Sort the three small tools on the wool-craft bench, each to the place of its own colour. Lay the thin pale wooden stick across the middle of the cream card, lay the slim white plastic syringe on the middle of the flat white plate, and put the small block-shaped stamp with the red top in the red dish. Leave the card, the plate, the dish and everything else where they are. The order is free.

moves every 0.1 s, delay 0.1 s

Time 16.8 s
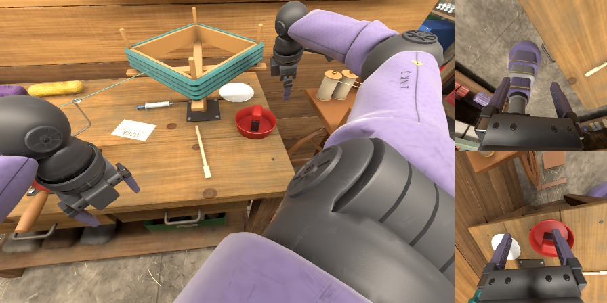C551 R540575371520596521498522403068e557529310 L448579282500600500563500577068e427550234 E449551

hold
hold
R502498496
Re499508501 Le501501503
Re498512502 L501498498e501503504
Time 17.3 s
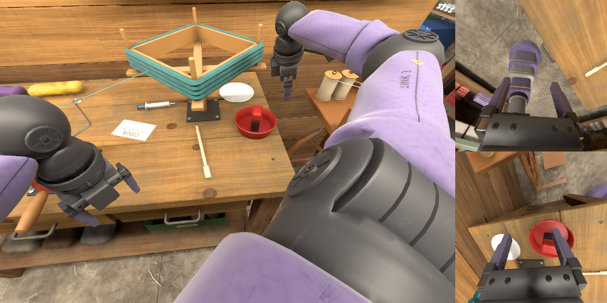C551 R541575371520596521498522403068e557529310 L448578282500600500563500577068e427550234 E449551

Re497514502 Le500505505
Re497517502 Le499504506
R501498496e497520503 Le497503505
Re496523504 Le496501505
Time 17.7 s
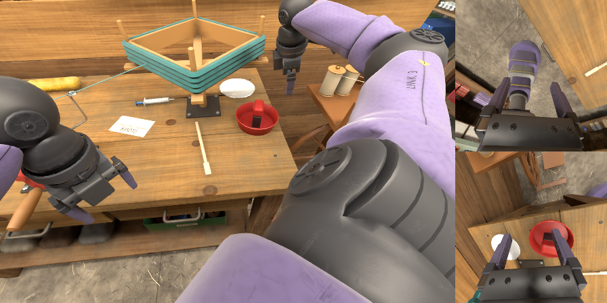C551 R541569370520596521498522403068e558528309 L449573282500600500563500577068e427547235 E449551

R501499497e494528505 L500499498e496501505
Re492533507 Le497501505
Re490534507 Le498501504
Re489529507 Le499502504
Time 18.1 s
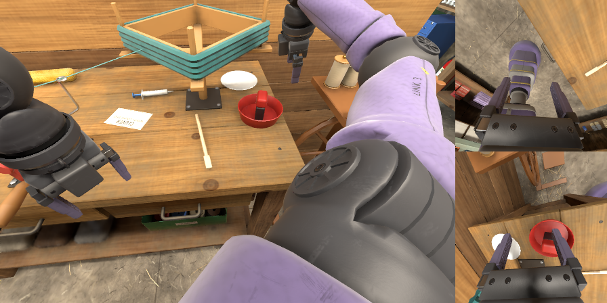C551 R542561369520596521498522403068e557531310 L450565281500600500563500577068e426540235 E449551

R501501495e490522506 L500500498e499502503
R501502496e492516505 Le500501503
Re494511504
hold
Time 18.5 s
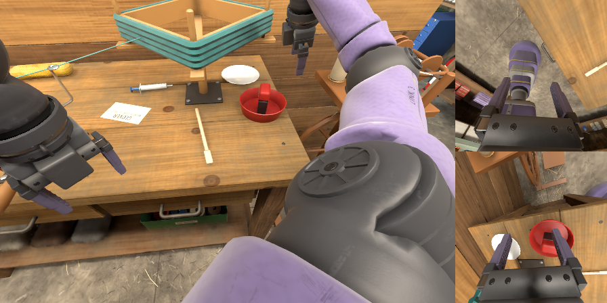C551 R543555368520596521498522403068e555534311 L451559280500600500563500577068e426534235 E449551

R501500496
hold
hold
hold
R498493498504497499500 L500496502506500500500e497494496
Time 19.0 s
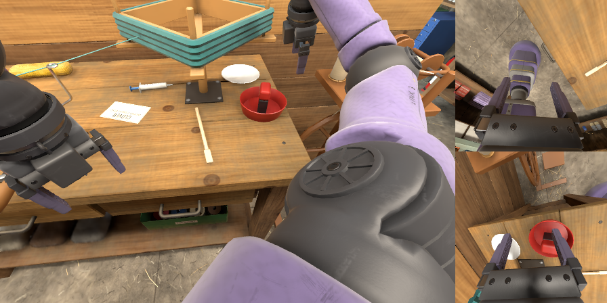C551 R543554368520596521498522403068e554534312 L451558280500600500563500577068e426534235 E449551

R494484498508493498500 L500491506512500499500e493489491
R492478497511491498500e509487494 L500488507516501499500e491487488
R491476497513490497500 L500486509518501499500e492486486
R491475496513490497500 L500485510518501498500e492487485
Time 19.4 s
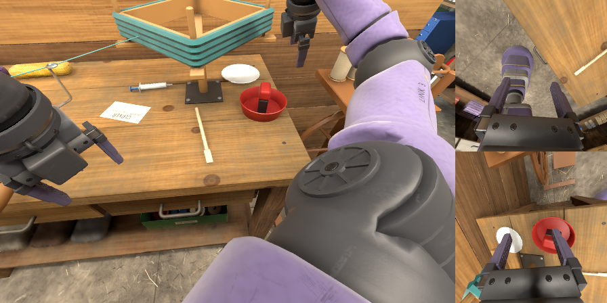C551 R541548369520592533507532406068e557530310 L451555283501599515564488576068e423530231 E449551

R490474495513489498500 L500486509518501498500
R491475494513489498500 L499485509519501499500
R492476492512489498500 L499485510519501499500
R493478491512490499500 L500486509517501498500
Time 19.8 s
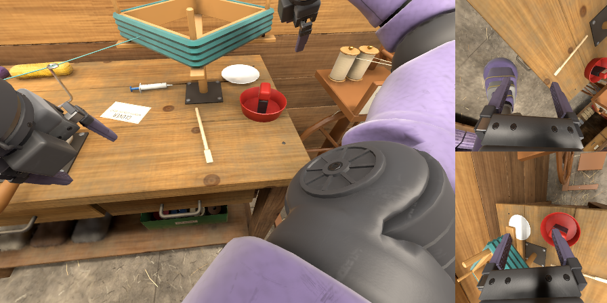C551 R536537368517583554523549416068e563522305 L451548288503591542564466569068e420527225 E449551

R494481491511490499500 L500486508516501498500
R495484491510492499500 L500487506515500499500
R496488492508494500500 L500490505512500500500
R498493495504496500500 L500494502507500500500
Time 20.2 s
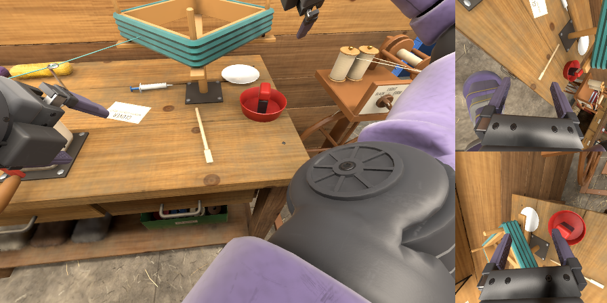C551 R533529365510572569536562430068e568518299 L450543293506578563564449557068e418530222 E449551

hold
hold
R501500498
hold
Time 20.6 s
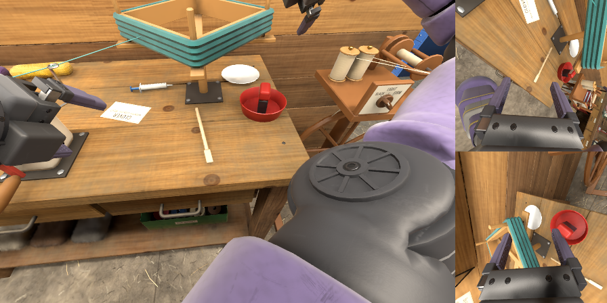C551 R532527364508569572538564433068e569518297 L450541294506574567564445554068e417531221 E449551

hold
hold
hold
R500499499
R500498500 L501499497
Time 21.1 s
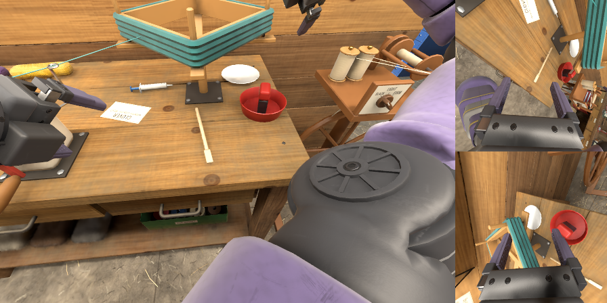C551 R533527364508570571538564433068e569518297 L450541293506574567564445554068e417531221 E449551

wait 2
R500500498
hold
R500501498 L500501499
R500506498e498504501 L500506499e501512504
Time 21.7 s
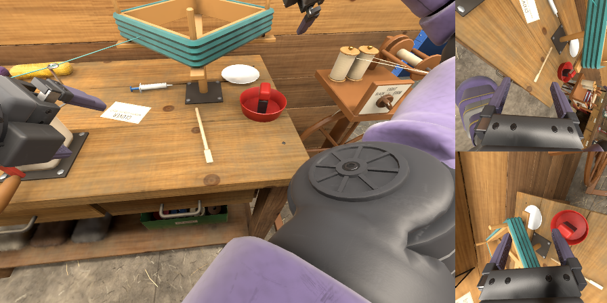C551 R532527364508570571538564433068e568518298 L450541293506574567564445554068e417531221 E449551

R500512499e498509500 L500514498e500523506
R500519499e498514499 L499520498e500529507
R500524498e499516498 L499524499500500499500e500531507
R500523498e499517498 L500524499e500530506
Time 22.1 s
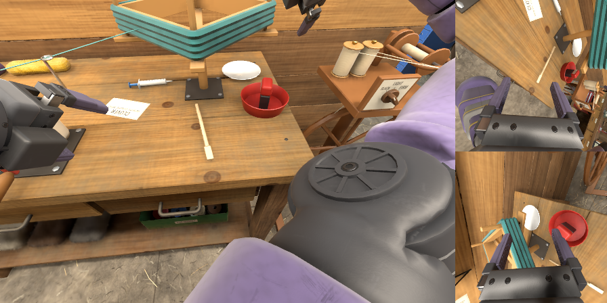C551 R533528364508570571538564433068e569516296 L451542293506574567564446554068e418534222 E449551

R501521498e498517499 L501522498e500527506
R501519498e498518500 L501520498e500525506
R500519498e497518501 L500518499e500523506
R500519498e497517501 L500519499e499524506
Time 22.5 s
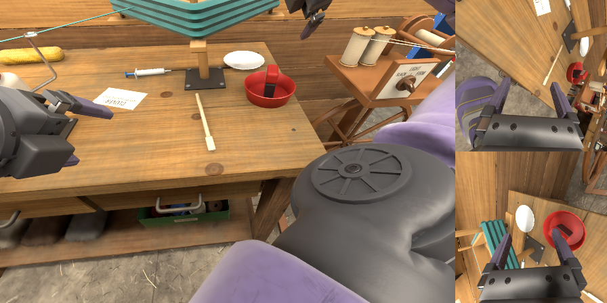C551 R535529363508569571538564433068e571514293 L453543291506574567563445554068e419537223 E449551

R501519498e497518500 L500519498e499525506
R501520498e497518500 L501520498e500526507
R501519498e497517500 L501520498e500525507
R501515498e497516500 L501515498e500522508
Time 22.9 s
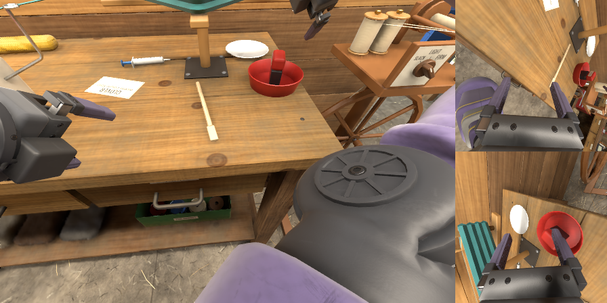C551 R536529361508569571538564433068e572512290 L454543290506574567563445554068e420539223 E449551

R501508498e496512501 L500508498e501516508
R501502498 L501502498500500501500e501508505
hold
hold
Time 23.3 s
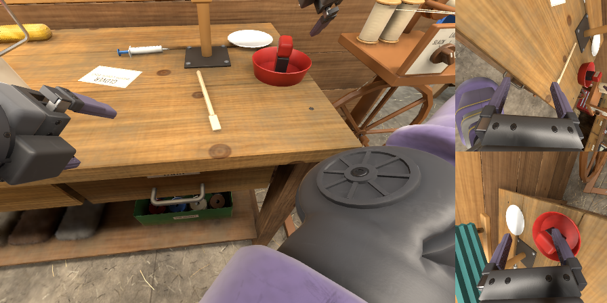C551 R538526360508570571538564433068e573510288 L456540289506574567564445554068e422539225 E449551

hold
hold
E501494
E505473
E511444
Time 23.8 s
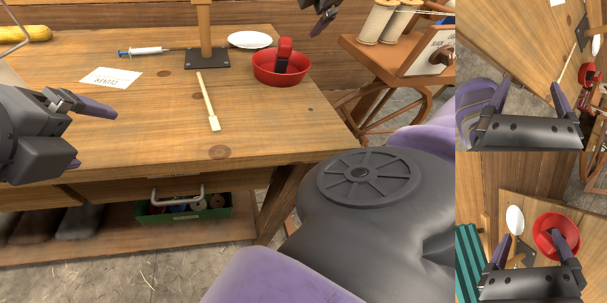C551 R538527360508570571538564433068e573511288 L456541289506574567564446554068e422539225 E449550

E515418
E517410
E514424
E509453
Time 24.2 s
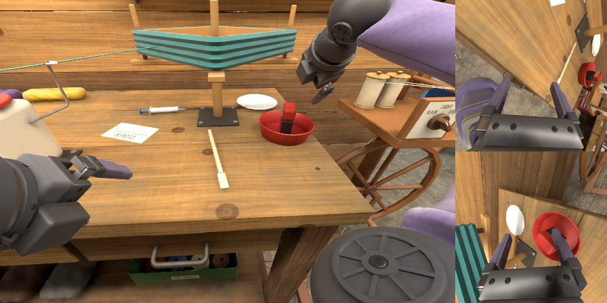C534 R545533354512570571534564431068e576517281 L459547288510574567567446551068e422546226 E452534

hold
hold
hold
hold
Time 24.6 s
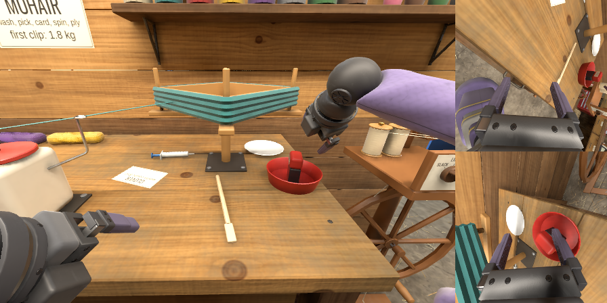C525 R549537351514570570532564430068e578521277 L461551288512574566568446548068e422550227 E454524

hold
hold
R496498498504496501492
R492496498509492502483
R490495498511490502500
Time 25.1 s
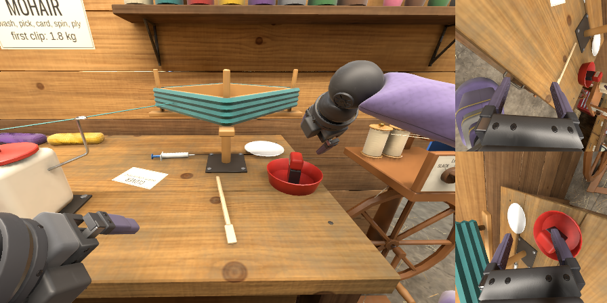C524 R548537351511566574534567435058e578522276 L461551288512574566568446549068e422550227 E454524

R488495498512489502490
R487496498513489503500
R485497497513489503490
R483497498513489503500
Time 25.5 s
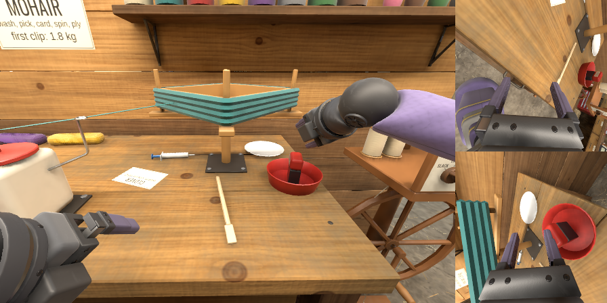C524 R542535351495551586541579455034e582525271 L461551288512574566569446548068e422550227 E454524

R482498499513489503500
R479501499513489502500
R476504499513490502500
R475507500512491502500
